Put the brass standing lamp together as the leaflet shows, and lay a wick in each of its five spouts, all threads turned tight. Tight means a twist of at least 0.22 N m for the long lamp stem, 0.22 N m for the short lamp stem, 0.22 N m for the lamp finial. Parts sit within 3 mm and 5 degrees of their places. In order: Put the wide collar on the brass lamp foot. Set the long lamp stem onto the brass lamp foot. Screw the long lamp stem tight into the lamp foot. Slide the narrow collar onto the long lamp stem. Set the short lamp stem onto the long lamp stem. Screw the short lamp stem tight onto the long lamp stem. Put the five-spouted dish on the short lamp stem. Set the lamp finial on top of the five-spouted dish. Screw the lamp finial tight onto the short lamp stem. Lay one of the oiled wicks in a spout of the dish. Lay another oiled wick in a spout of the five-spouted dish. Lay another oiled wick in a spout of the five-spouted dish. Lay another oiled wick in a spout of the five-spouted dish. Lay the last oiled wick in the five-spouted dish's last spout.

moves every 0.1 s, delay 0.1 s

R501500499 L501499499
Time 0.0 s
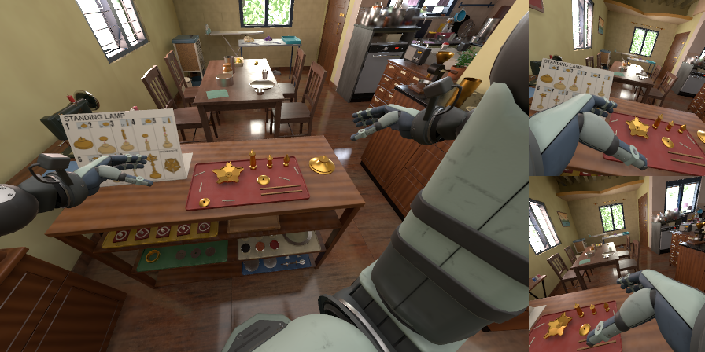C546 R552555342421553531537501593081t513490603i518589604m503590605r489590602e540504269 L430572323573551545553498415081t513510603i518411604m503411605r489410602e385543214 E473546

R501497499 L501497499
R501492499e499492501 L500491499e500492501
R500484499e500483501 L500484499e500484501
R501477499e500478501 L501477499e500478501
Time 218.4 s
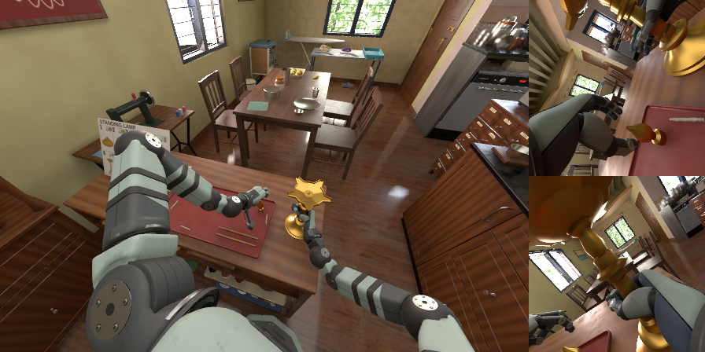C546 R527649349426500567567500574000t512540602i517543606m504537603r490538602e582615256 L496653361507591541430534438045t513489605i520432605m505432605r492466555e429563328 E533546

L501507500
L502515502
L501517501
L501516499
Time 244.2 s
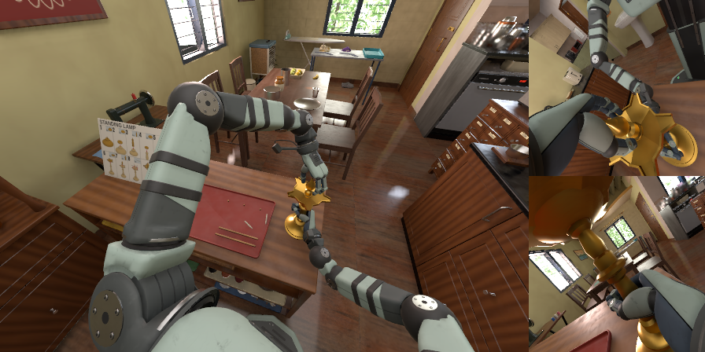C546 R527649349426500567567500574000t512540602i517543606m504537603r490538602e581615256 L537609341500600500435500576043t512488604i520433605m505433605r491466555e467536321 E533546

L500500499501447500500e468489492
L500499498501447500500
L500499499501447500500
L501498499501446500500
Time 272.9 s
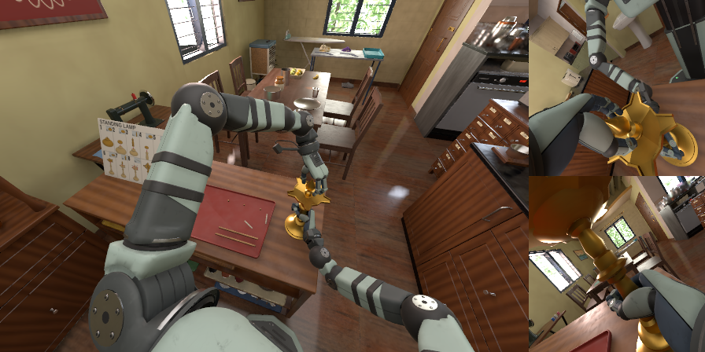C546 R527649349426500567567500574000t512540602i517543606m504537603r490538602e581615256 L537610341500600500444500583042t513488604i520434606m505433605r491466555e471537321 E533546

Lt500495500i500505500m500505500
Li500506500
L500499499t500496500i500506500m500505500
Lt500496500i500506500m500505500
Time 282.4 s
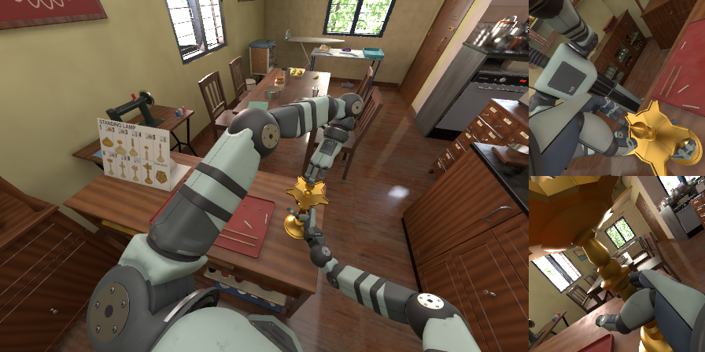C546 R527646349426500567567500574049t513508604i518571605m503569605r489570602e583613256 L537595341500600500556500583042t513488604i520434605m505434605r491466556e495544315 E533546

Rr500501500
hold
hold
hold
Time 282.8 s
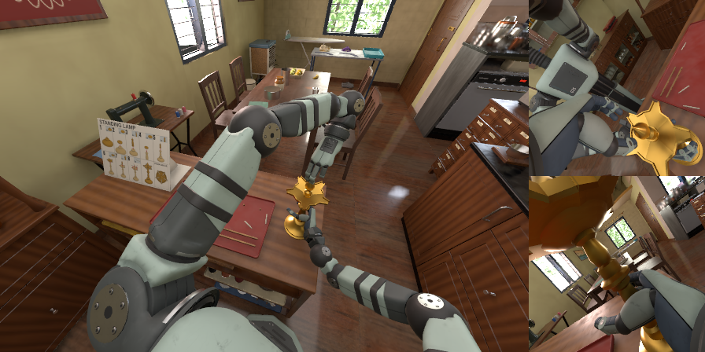C546 R527646349426500567567500574052t513507604i518571605m504571605r489572602e582613256 L537595341500600500556500583042t513488604i520434605m505434605r491466556e495544314 E533546

L498499498
hold
hold
L499500498
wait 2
Li500499501
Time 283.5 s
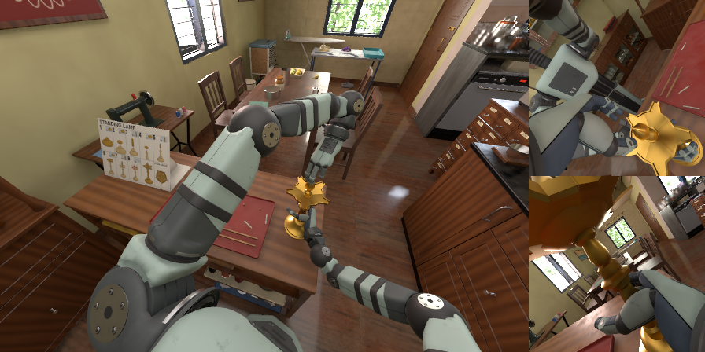C546 R527646349426500567567500574052t513507604i518571605m504571605r489572602e583613256 L537595340500600500556500583042t513488604i520434605m505434605r491466556e494543314 E533546

Lt499505501i498493502m499508497
Lt500513501i496485501m499522484
Lt500519499i495482498m499527468
Lt501517498i495485497m500520465
Lt500511498i496492498m501508475
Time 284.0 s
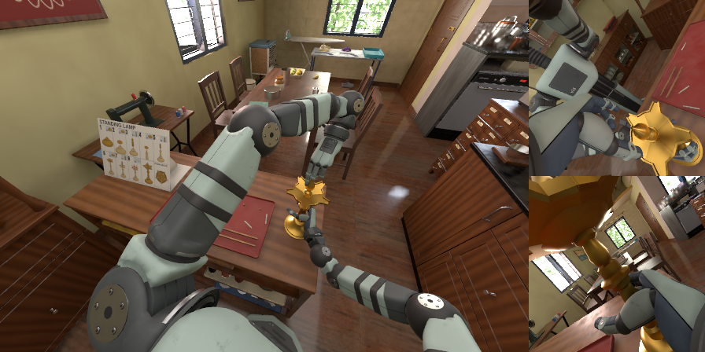C546 R527646349426500567567500574052t513507604i518571605m504571605r489572602e583613256 L537595340500600500556500583052t513503605i516417605m504459581r491466556e494543314 E533546

Lm501501489
Lm501500495
hold
R504499495 L492501501500496499500t500497501i500503501
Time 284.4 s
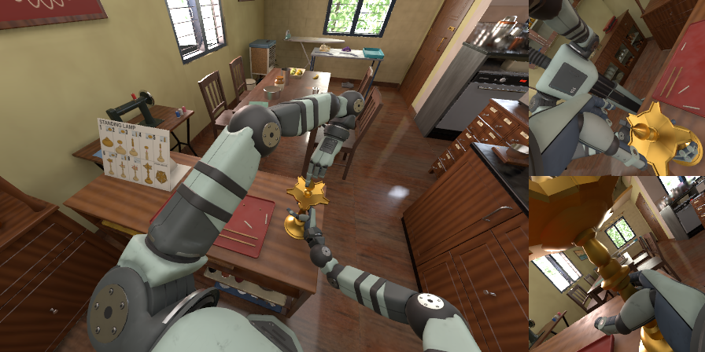C546 R527646349426500567567500574052t513507604i518571605m504571605r489572602e583613256 L537595340500600500556500583061t513511603i513411604m505463563r491466556e494543314 E533546

R511499488 L481503506500489499500t500493501i500506501
R519499481 L468506512499481499500t500491499i500509498
R522499477 L457509517499473498500t500490494i500510493
R524499476 L450515518500468498500t500489489i500510489
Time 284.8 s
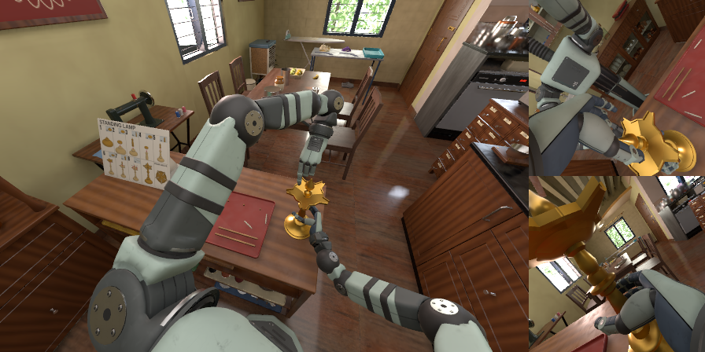C546 R533646343426500567567500574052t513507604i518571605m504571605r489572602e587612254 L528597344501600499539500592048t513502604i513420604m506463562r491466556e487540317 E533546

R525499475 L446522517500466498500i500504494
R526498475499500499500 L448530515500466497500t500497495i500503494
R525498475499500498500 L452537513500465497500t500499499i500501500
R525496475495501491500 L459542512501465497500t500494499i500506499m500500499r500500499
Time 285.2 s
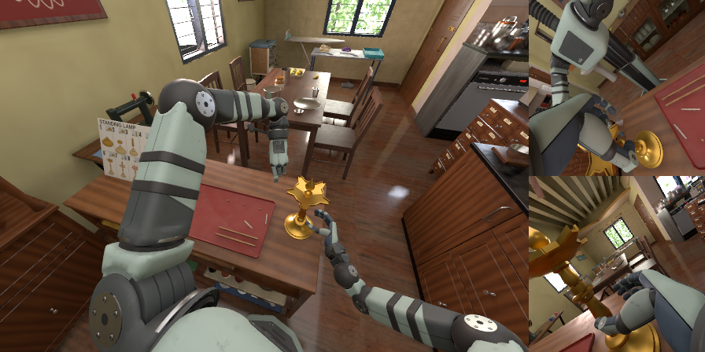C546 R545646332426502567567500574052t513507604i518571605m504571605r489572602e599607245 L504610353505600501483500599035t513493594i513429594m506463562r491466556e462536322 E533546

R526493474488502481500 L466547513501465498500t500499500i500501500m499500500r501500500
R525489474484503474500 L475550513502465498500t500495499i500506498m500500499r500500499
R523490474483503472500e524448482 L484553513502464498500t500491499i501509497m500500497r500500497e471525511
R524492469484500472500e520449477 L495553511503464498500t500489499i501511498e475527510
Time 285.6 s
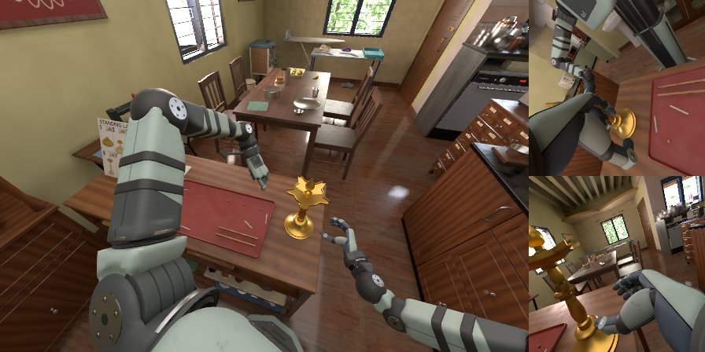C546 R556644322436539566569492572052t513507604i518571605m504571605r489572602e611588238 L493632360507600505436500577026t513487593i513435593m505463561r492466554e448543326 E533546

R530493461485496471500e517449469 L504553509503464498500t500505499i500494500m500500502r500500501
R535495455486493471500e515452462 L513547502504466499500i499490500
R537498452487490471500 L521539492504468499500t500509499
R537501452488488470500 L524534485504472499500
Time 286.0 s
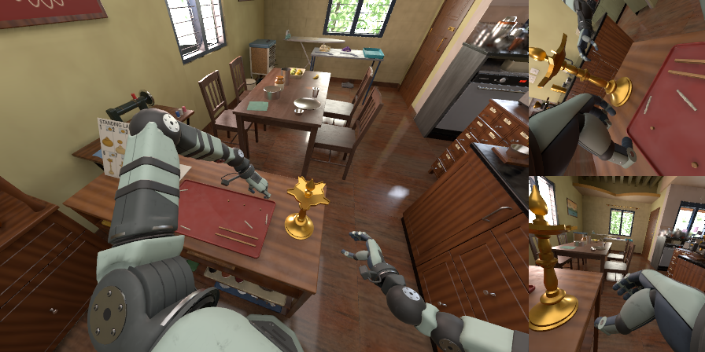C546 R571644304456575549555480581052t513507604i518571605m504571605r489572602e618569222 L498652361504599512407500536032t513491592i513430592m505463562r491466555e442553329 E533546

R537504456490487469500 L522531484503477499500i500499500
R535506465493487469500 L516530487502484499500
R532508478496489470500 L509528493501492499500
R529510488498490471500 L503520498
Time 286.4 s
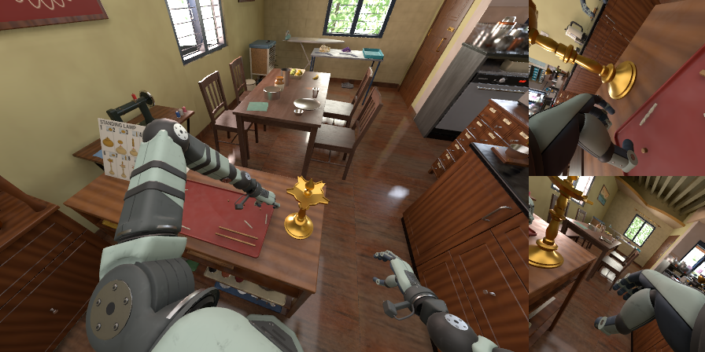C546 R586646289487593536528469591052t513507604i518571605m504571605r489572602e618562209 L504666357502599515401500511033t513492592i513429592m505463563r491466555e445560333 E533546

R528511492499491470500 L500509500
R525509493499492472500
R520507494500493478500
R512504496500496486500
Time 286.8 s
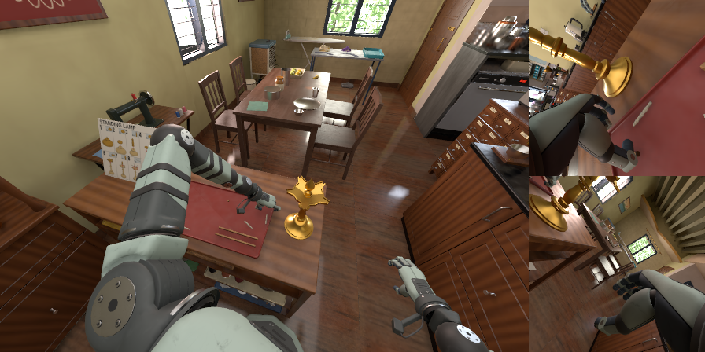C546 R597650287516592535506464593052t513507604i518571605m504571605r489572602e619564207 L504668357502599515401500511033t513492592i513429592m505463563r491466555e446562332 E533546

R505502497
hold
hold
hold
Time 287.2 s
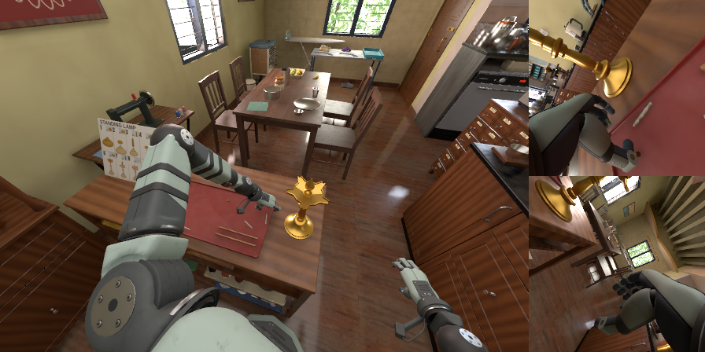C546 R600651286523591535501463593052t513507604i518571605m504571605r489572602e619566207 L504668357502599515401500512033t513492592i513429592m505463563r491466555e446562333 E533546

hold
hold
R498499499 L500499500
hold
R499500500500499500500
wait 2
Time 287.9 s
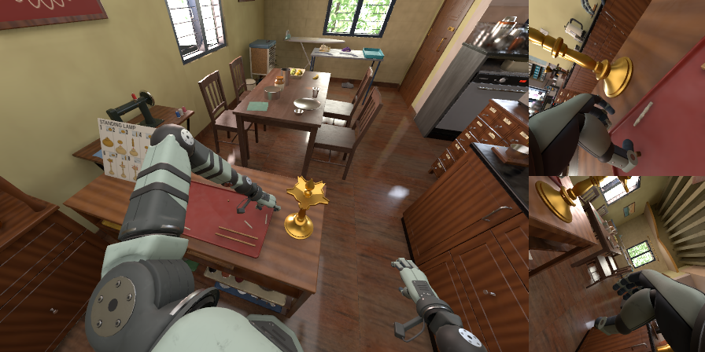C546 R600651286523591536500463593052t513507604i518571605m504571605r489572602e619566207 L504668357502599515401500512033t513492592i513429592m505463563r491466555e446562333 E533546

L493503492
L486507486
L482509484
L483510485
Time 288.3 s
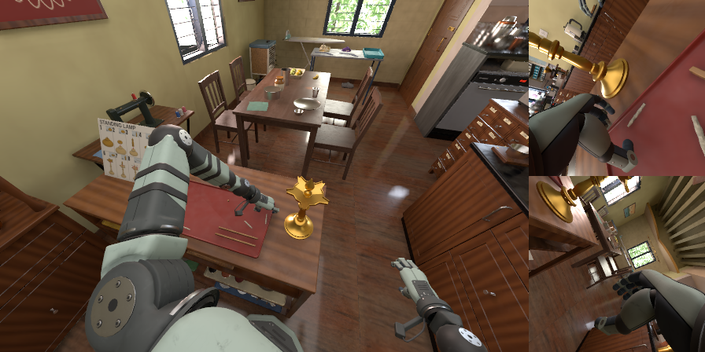C546 R599651286523591536500463593052t513507604i518571605m504571605r489572602e619566207 L501670354502599515401500512033t513492592i513429592m505463563r491466555e443563332 E533546

R499499499 L489510490
L494511495
L495508499
L493507500
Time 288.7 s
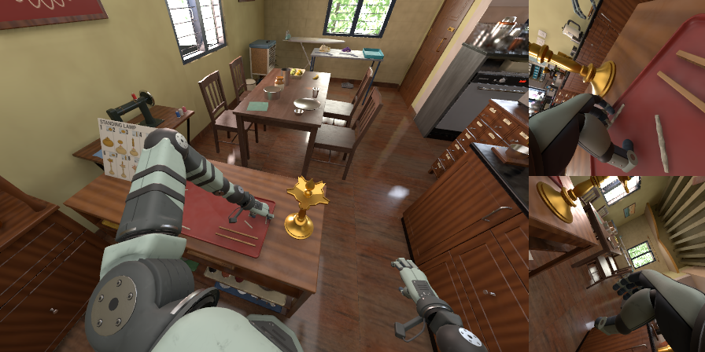C546 R600651286523591536500463593052t513507604i518571605m504571605r489572602e620566207 L497674351502599515401501512033t513492592i513430592m505463563r491466555e442565332 E533546

L489506500i500499501
L487504500e493504499
L487502500
L491499500t500499499i500504500
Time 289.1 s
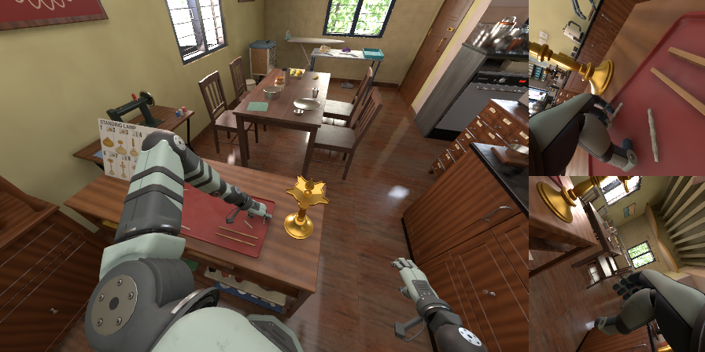C546 R599651287523591536500463593052t513507604i518571605m504571605r489572602e619566208 L493674351503599515401501512033t513491591i512428592m505463563r491466555e438566332 E533546

L497495501t501495499i501507500
L502492502t501492499i501510500
L506492502t501490500i501510500
L507494503t501489500i501511500
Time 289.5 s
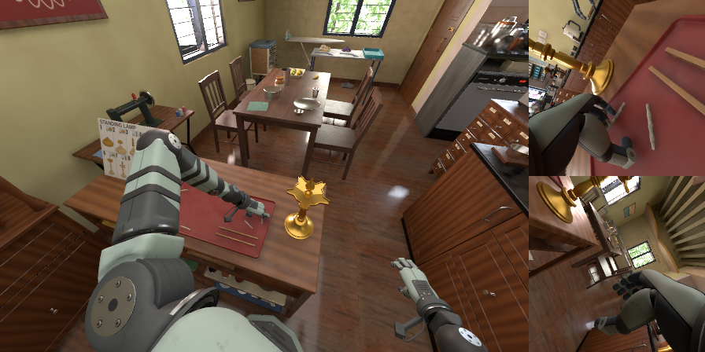C546 R600651286523591536500463593052t513507604i518571605m504571605r489572602e620566207 L493672352502599515401500512024t513486591i513436592m505463563r491466555e438564331 E533546

L507494504i501506500
L506495505t500498500i500501499
L505495505t500502499i501505498m500500498r500500499
L505495505t499505500i500502500m500501500r500500501
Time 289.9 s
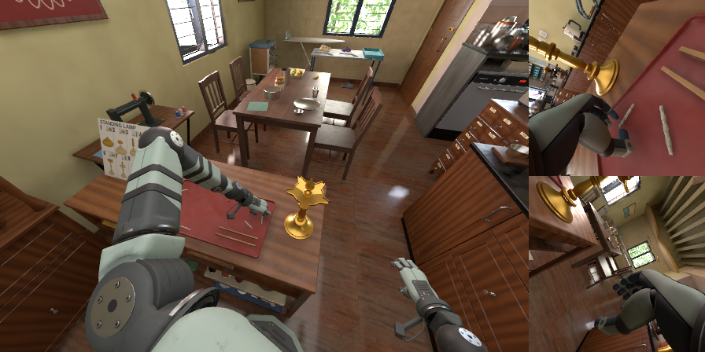C546 R600651286523591536500463593052t513507604i518571605m504571605r489572602e619566207 L496671354502599515401500512012t514478591i514443592m505463563r491466555e440563332 E533546

L506495505t500501500
L507495504t501497500m500500501r500500501
L506495503t501494498i501505498m500500499r500500499
L505495504t500499500i500499500m500499500r500500499
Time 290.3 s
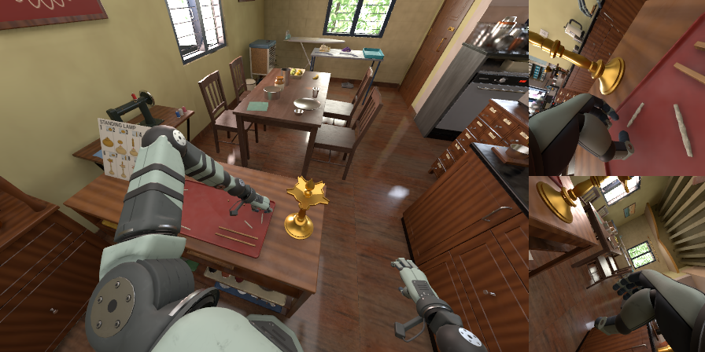C546 R600651286523591536500463593052t513507604i518571605m504571605r489572602e619566207 L499669356502599515401500512011t514478591i515446592m505464562r491466556e442562332 E533546

L503497503t500499500i500499500
hold
Lr500500501
hold
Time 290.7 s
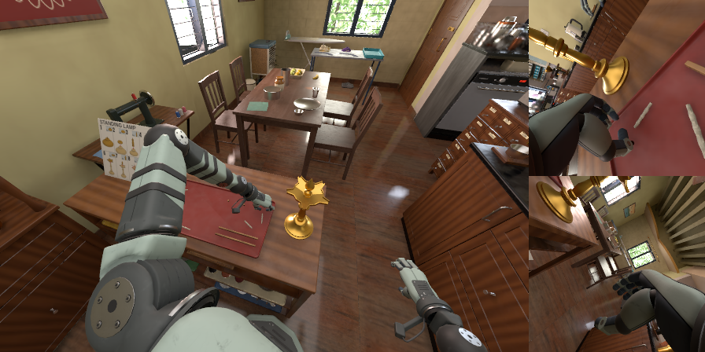C546 R599651286523591536500463593052t513507604i518571605m504571605r489572602e619566207 L500668357502599515401500512010t514476590i515446591m505463562r491466555e443562332 E533546

L499501498500499500500
L498506494500497500500
L496511490500495500500
L496512492501495500500
L498511495
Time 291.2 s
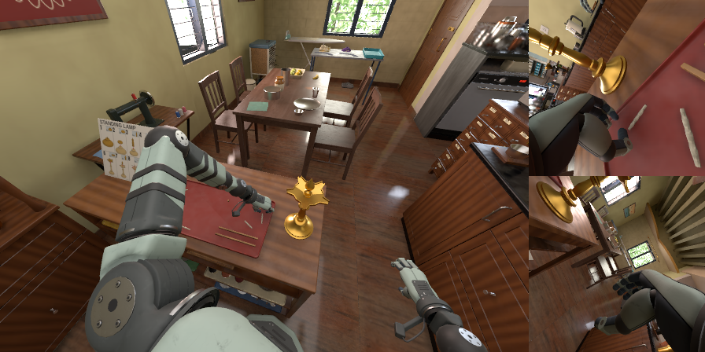C546 R599651286523591536500463593052t513507604i518571605m504571605r489572602e619566207 L499671355501599515400500507009t514476590i515445591m505463563r491466556e442564332 E533546

L499510497500499500500
L500509498
L499506499
hold
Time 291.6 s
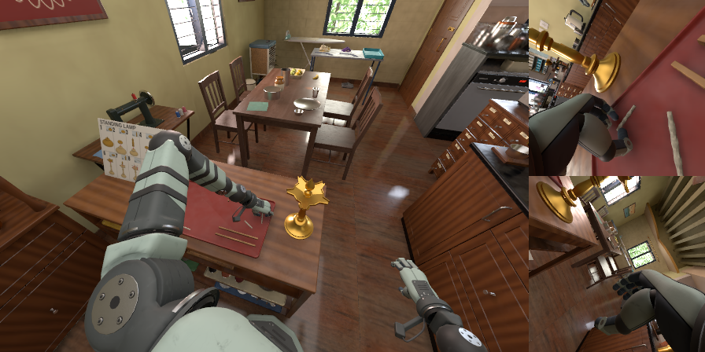C546 R600651286523591536500463593052t513507604i518571605m504571605r489572602e619566207 L499675354501599515400500505009t514476590i515447590m505463563r491466556e443567333 E533546

L498503499t500497501i500502502
Lt500496501i500503502
Li500503501
Lt500497500i500504501
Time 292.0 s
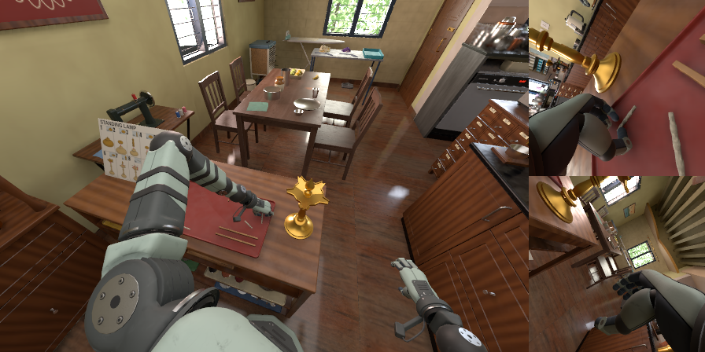C546 R600651287523591536500463593052t513507604i518571605m504571605r489572602e619566208 L499675355501599515400501505005t514473590i515449591m505463563r491466556e443567333 E533546

Li500504501
Lt500498500
Lt500497500i500504501
Lt500497500i500504501
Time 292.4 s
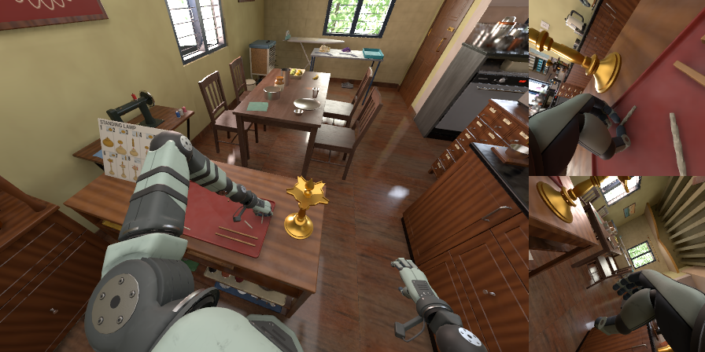C546 R599651287523591536500463593052t513507604i518571605m504571605r489572602e619566208 L499675355501599515400501505000t514471590i516453591m505463563r491466556e443567333 E533546

Lt500496500
Lt500499500
Lt501499499i500501500m500500499r500500499
Lt501497498i501503498m500500497r500500497
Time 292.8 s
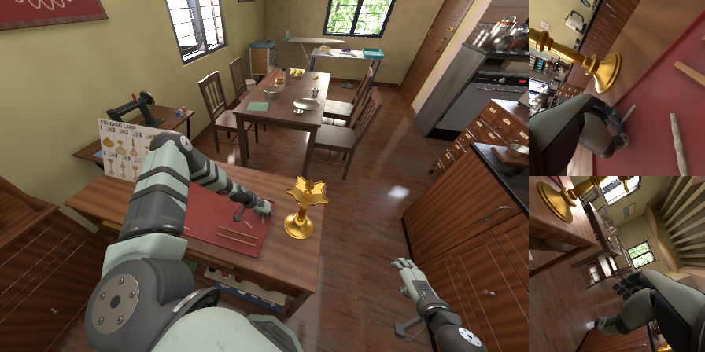C546 R599651287523591536500463593052t513507604i518571605m504571605r489572602e619566208 L499675355501599515400501505000t514469590i516455591m505463563r491466556e443567333 E533546

L496502499
L496499499m500500497
L497496499m500500497r500500498
L498493499i500503499r500500498
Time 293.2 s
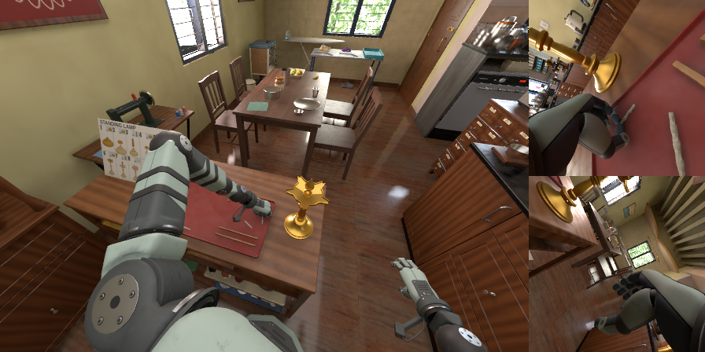C546 R599651286523591536500463593052t513507604i518571605m504571605r489572602e619566207 L499675354501599515400500505000t515469590i516455591m505463559r492466553e443566333 E533546

L499490499t500498500i500502500m500500497r500500498
L500487499r500499498
L500484499m500500499
L500483499t500498499m500500501e493489496
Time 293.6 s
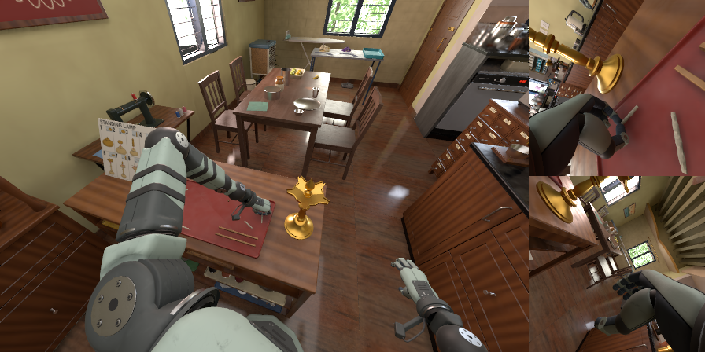C546 R600651286523591536500463593052t513507604i518571605m504571605r489572602e619566207 L499670354501599515400500505000t515469590i516455592m506463556r491465550e441562332 E533546

L500486499i500503499
L500492499
hold
hold
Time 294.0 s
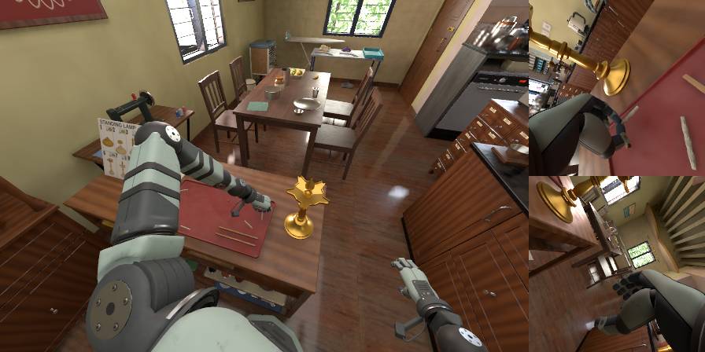C546 R600651286523591536500463593052t513507604i518571605m504571605r489572602e619566207 L499665354501599515400500505000t514469590i516456592m506463557r491465550e440559331 E533546

hold
hold
L498488497501501500500
L496475494501502500500
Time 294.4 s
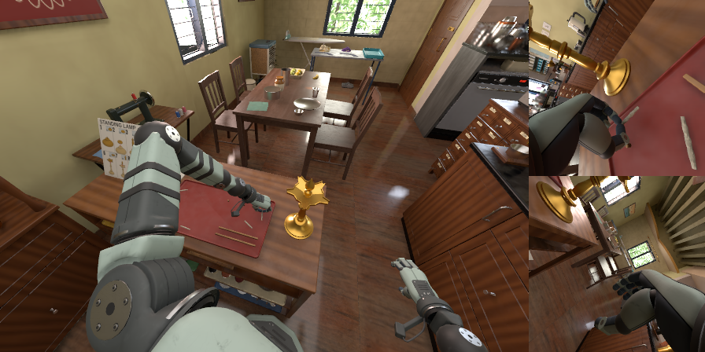C546 R600651286523591536500463593052t513507604i518571605m504571605r489572602e619566207 L498664354501599516400500506000t514469590i516456592m506463557r491465550e439558330 E533546

L493461486502505499500
L488453478503510500500
L486448476505516499500
L487446477506520499500
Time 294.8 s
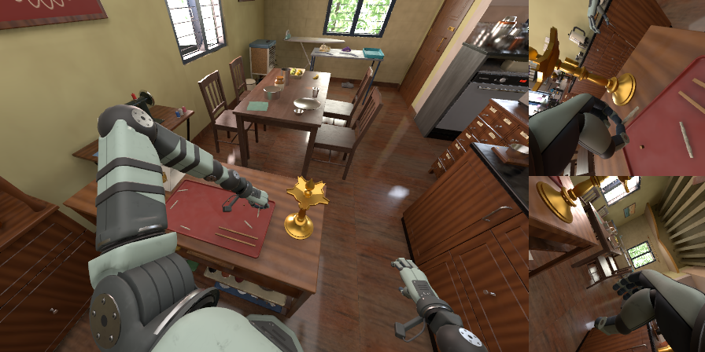C546 R599651286523591536500463593052t513507604i518571605m504571605r489572602e619566207 L495648348503598519401500516000t514469590i516456592m506463557r491465550e433548324 E533546

L497445477506520498500t500497499i501503498r500500501e484465469
L509447476506518498500i501504498e491469471
L521451475505513498500i501504497m500500499r500500499
L531455475504508498500t501496498
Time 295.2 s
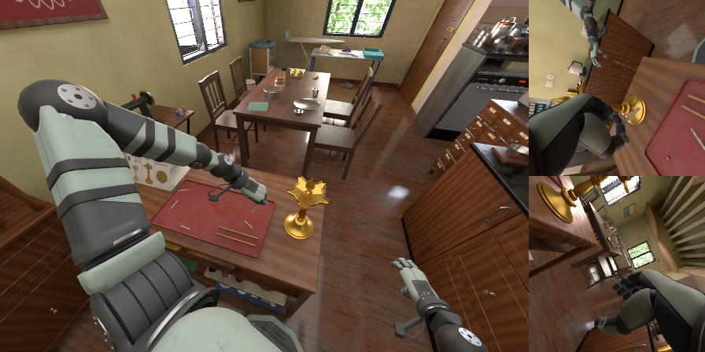C546 R600651287523591536500463593052t513507604i518571605m504571605r489572602e620566207 L498623337513595527410500543000t514469590i516456592m506463557r491465550e426530309 E533546

L539461477504502499500t500497499i500503498
L545467480504498499500t500498499
L551474484503495498500m500500501r500500501
L553482489503493498500
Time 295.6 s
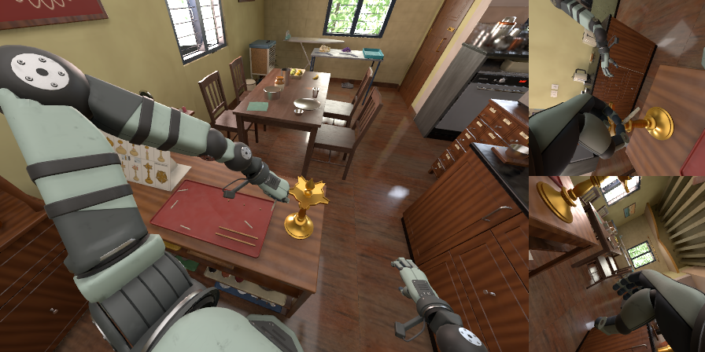C546 R600651287523591536500463593052t513507604i518571605m504571605r489572602e619566208 L513610330514594532410499543000t514469590i516456592m506463556r491465549e432522304 E533546

L548492495503493498500
L538501499502494498500
L523509505
L509514508501499499500t501497499i501504497
